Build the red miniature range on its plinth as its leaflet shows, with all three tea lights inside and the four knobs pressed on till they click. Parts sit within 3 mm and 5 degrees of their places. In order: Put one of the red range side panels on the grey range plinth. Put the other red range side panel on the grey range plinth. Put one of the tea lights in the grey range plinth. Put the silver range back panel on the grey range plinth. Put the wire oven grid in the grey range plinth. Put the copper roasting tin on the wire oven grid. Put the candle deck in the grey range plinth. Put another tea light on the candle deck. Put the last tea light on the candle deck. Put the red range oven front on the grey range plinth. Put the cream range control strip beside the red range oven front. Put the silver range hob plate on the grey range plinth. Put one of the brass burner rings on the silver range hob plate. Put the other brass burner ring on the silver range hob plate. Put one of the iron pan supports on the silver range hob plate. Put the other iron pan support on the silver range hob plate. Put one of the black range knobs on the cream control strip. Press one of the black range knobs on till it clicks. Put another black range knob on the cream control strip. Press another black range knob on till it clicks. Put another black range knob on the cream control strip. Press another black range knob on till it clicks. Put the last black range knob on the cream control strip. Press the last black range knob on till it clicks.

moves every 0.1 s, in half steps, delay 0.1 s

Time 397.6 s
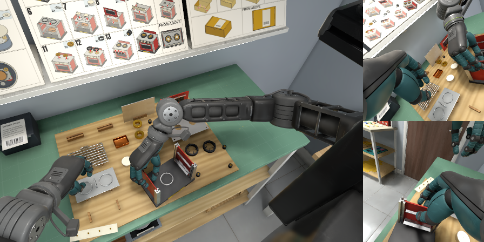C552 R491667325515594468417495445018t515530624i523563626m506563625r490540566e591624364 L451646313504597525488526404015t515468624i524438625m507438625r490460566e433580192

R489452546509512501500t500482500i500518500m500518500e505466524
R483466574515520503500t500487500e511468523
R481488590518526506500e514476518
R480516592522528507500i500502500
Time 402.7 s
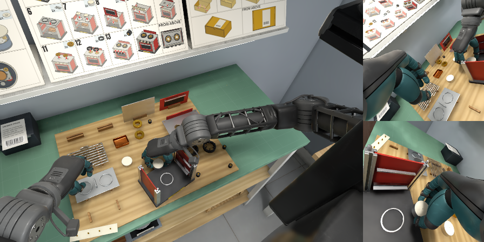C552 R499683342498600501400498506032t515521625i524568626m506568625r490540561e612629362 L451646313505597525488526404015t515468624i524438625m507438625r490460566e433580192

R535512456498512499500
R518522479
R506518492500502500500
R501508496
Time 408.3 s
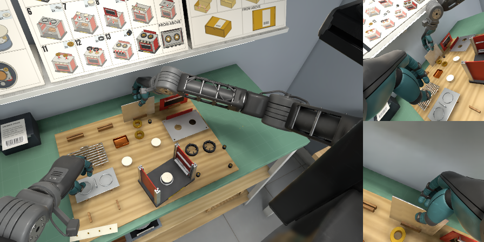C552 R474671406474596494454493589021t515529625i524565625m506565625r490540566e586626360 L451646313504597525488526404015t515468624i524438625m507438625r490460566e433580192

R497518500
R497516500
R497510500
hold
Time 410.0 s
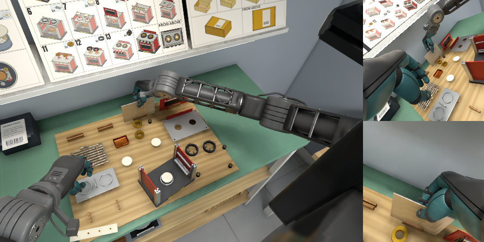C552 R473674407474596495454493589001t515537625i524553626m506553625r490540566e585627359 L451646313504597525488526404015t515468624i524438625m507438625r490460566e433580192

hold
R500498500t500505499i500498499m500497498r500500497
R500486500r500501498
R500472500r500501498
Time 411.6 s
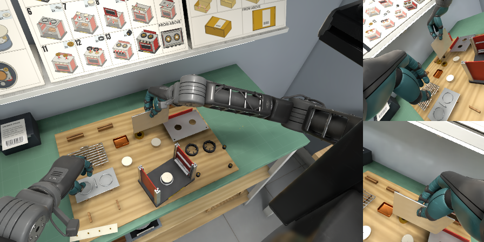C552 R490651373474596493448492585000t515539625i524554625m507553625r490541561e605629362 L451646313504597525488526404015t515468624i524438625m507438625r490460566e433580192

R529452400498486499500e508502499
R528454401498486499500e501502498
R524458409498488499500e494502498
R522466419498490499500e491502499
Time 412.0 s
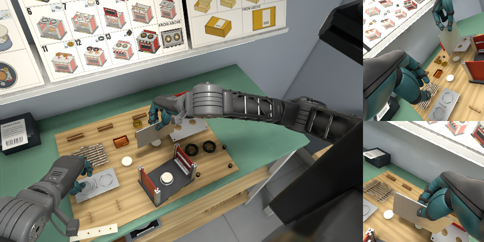C552 R496642353475596490440492580000t515539625i524554625m507553625r490541561e606630361 L451646313504597525488526404015t515468624i524438625m507438625r490460566e433580192

R516490445t501505498i500499500
R508510471500496500500
R503514490
hold
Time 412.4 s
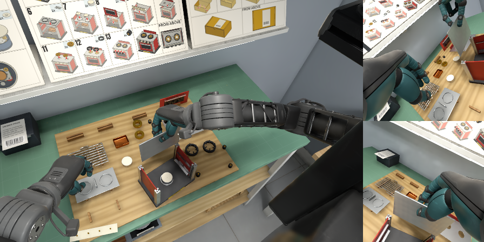C552 R498642345475596489438493578000t516539624i524555625m507553625r490541561e606631360 L451646313504597525488526404015t515468624i524438625m507438625r490460566e433580192

hold
hold
R500500500
hold
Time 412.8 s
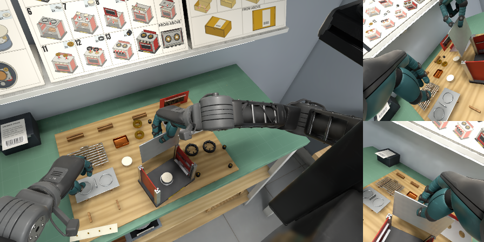C552 R498642345475596489438493578000t516539624i524555625m507553625r490541561e606631360 L451646313504597525488526404015t515468624i524438625m507438625r490460566e433580192

hold
R498500499500494503500
R500500497501490506500
R501504498499490504500
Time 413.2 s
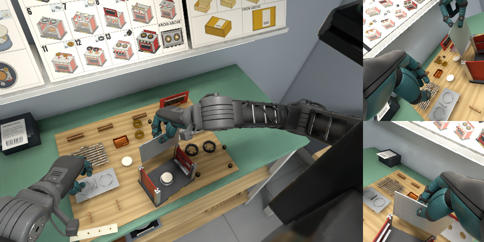C552 R498642345474596489435491576000t516539624i524555625m507553625r490541561e607631360 L451646313504597525488526404015t515468624i524438625m507438625r490460566e433580192

R500510500500494503500
R498514499
R498514499
R500510500
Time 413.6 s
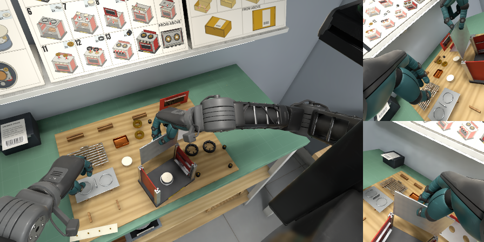C552 R497644345473596488433490574000t516539624i524555625m507553625r490541561e609632360 L451646313504597525488526404015t515468624i524438625m507438625r490460566e433580192

hold
hold
hold
hold
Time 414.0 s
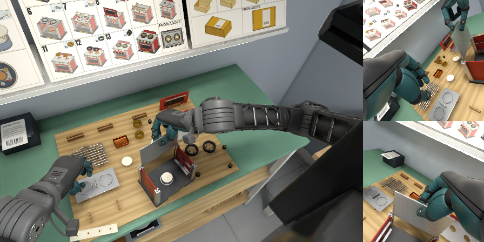C552 R498645345473596488433490574000t516539624i524555625m507553625r490541561e610632360 L451646313504597525488526404015t515468624i524438625m507438625r490460566e433580192

hold
hold
R500500500499500502500
R502502501
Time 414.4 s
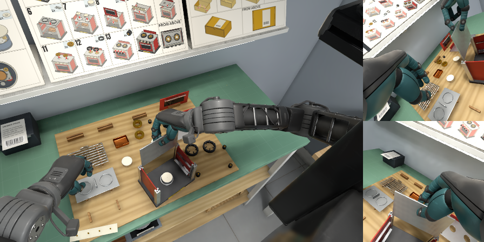C552 R497645345473595488433490574000t516539624i524555625m507553625r490541561e610632360 L451646313504597525488526404015t515468624i524438625m507438625r490460566e433580192

R502506501499498502500
R500506500
R501506498
hold
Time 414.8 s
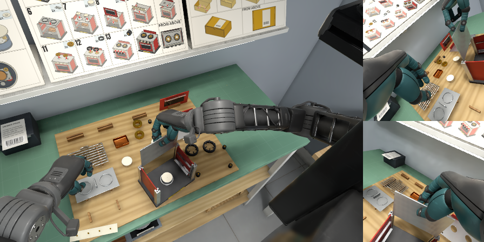C552 R498646345472595487433490573000t516539624i524555625m507553625r490541561e611633359 L451646313504597525488526404015t515468624i524438625m507438625r490460566e433580192

hold
R500500503
R498500503
R496502502
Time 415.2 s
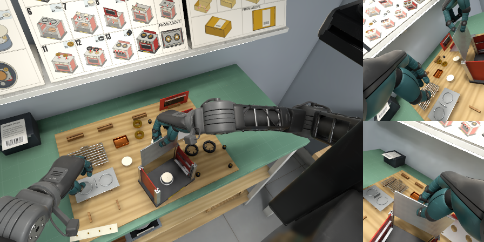C552 R498646345472595487433490573000t516539624i524555625m507553625r490541561e611633359 L451646313504597525488526404015t515468624i524438625m507438625r490460566e433580192

R497502498
hold
R501502498
R503504500
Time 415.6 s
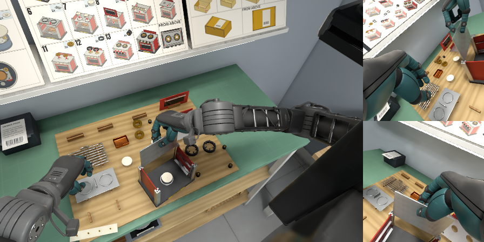C552 R497647345472595487433490573000t516539624i524555625m507553625r490541561e611633359 L451646313504597525488526404015t515468624i524438625m507438625r490460566e433580192

hold
hold
hold
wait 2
R499506502
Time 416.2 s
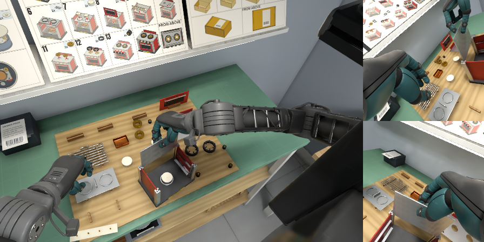C552 R498647345472595487433490573000t516539624i524555625m507553625r490541561e611633359 L451646313504597525488526404015t515468624i524438625m507438625r490460566e433580192

R499516502
R499532502
R500540500
R500548500
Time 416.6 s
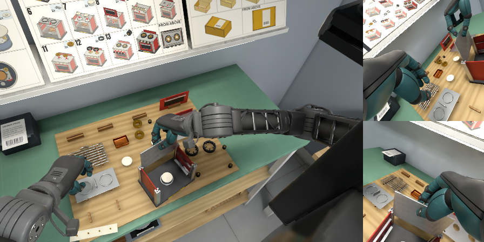C552 R497653345472595487433490573000t516539624i524555625m507553625r490541561e613634357 L451646313504597525488526404015t515468624i524438625m507438625r490460566e433580192

R500550500e514508491
R500550500e513508489
R500548503500502500500e513508489
R502548501e511510488
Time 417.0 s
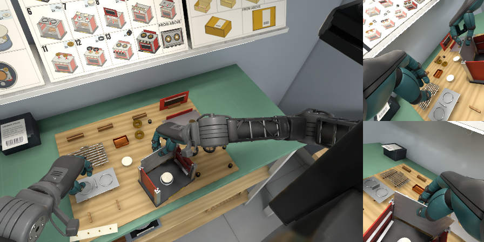C552 R497663345472595487433490574000t516539624i524555625m507553625r490541561e615636355 L451646313504597525488526404015t515468624i524438625m507438625r490460566e433580192

R500544500
R500532500
R499520502
R500510500
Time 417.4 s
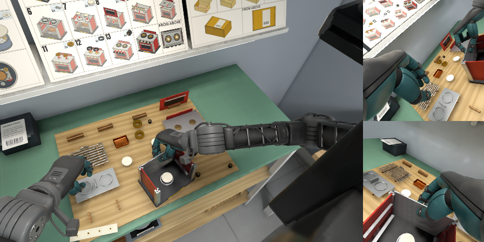C552 R497670345472595487433490574000t516539624i524555625m507553625r490541561e617638353 L451646313504597525488526404015t515468624i524438625m507438625r490460566e433580192

R500504500
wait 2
Rt500502500m500499500
Rt500499500i500499500m500499500
Rt500498500i500502500m500502500
Rt500496500i500505500m500505500
Rt500494500i500507500m500509500r500500501
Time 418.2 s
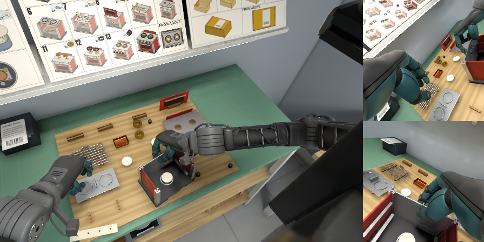C552 R497671345472595487433490574003t516537625i524555625m507554625r490541561e617638353 L451646313504597525488526404015t515468624i524438625m507438625r490460566e433580192

Rt500496500r500499503
Rr500499504
hold
Rr500500502
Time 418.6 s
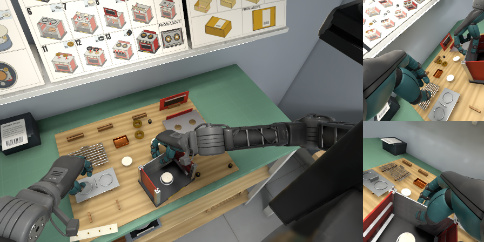C552 R497671345472595487433490574015t516532625i524562625m507562625r490540564e617638353 L451646313504597525488526404015t515468624i524438625m507438625r490460566e433580192

Rt499500500
Rr500500501
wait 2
R500482500 L496514512497492500500t500502500i500497500m500498500
R502464504500498500500 L492532529493484500500
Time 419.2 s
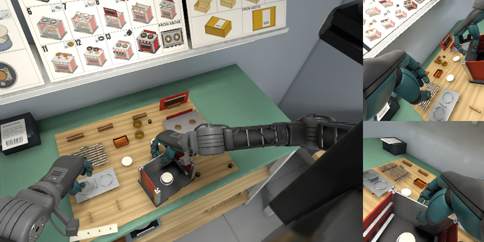C552 R497670345472595487433490574015t515532625i524562625m507562625r490540566e617638353 L451646313504597525490525404016t515469624i524438625m507437625r490460566e433581193

R512450514504494501500 L486550547491476499500i500498500
R527450527507488500500 L482562559488470499500
R548456540512478501500 L480572565488464499500
R562466555514472501500e584434537 L479574569488462499500
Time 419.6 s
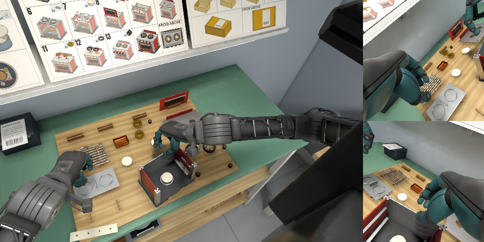C552 R502660350473596490427487567015t515532625i524562625m507562625r490540566e623632358 L447658324501598518510518402019t514470624i524436625m507436626r490460566e432602204

R570470561517468500500 L478574568487462501500
R570470561517468500500 L478574568487464501500
R570472561516468502500 L477574565487464501500e528578587
R570472561514468501500 L481572560487468501500
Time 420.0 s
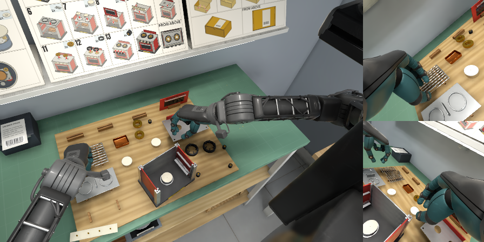C552 R517654362474597496414479547015t515532625i524562625m507562625r490540566e641616363 L442674337498600509535509407020t514470624i524436625m507436626r490460566e437622220

R568472562517468500500 L487558542492478501500
R567472561517468500500 L492546521496488502500
R566476556514470501500 L495528504
R559476551514472501500
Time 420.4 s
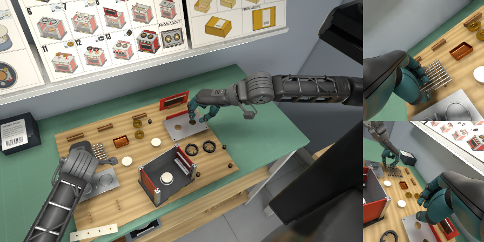C552 R531649375475597501406475524015t515532625i524562625m507562625r490540566e656600361 L440683343497600505545506411020t514470624i524436625m507436626r490460566e441629229

R547480541512478501500 L500502500500500500500
R530486530507486500500
R515494513504492501500
R505498506
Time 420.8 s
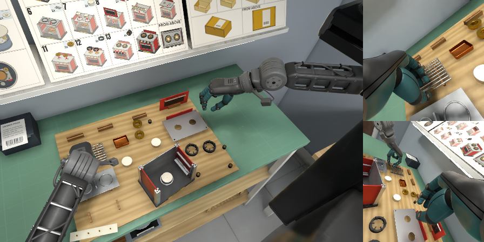C552 R538646381474596504404474512015t515532625i524562625m507562625r490540566e661594359 L440683343497600505545506411020t514470624i524436625m507436626r490460566e441629229

R500500500
hold
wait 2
R501500498
hold
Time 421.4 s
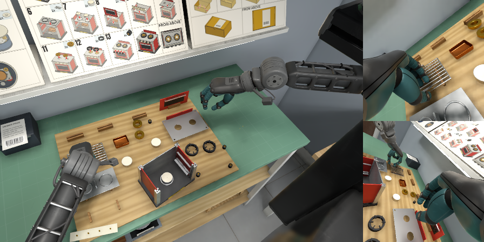C552 R538646381474596505404474511015t515532625i524562625m507562625r490540566e661593359 L440683343497600505545506411020t514470624i524436625m507436626r490460566e441629229

R501502498
hold
hold
hold
L496508502
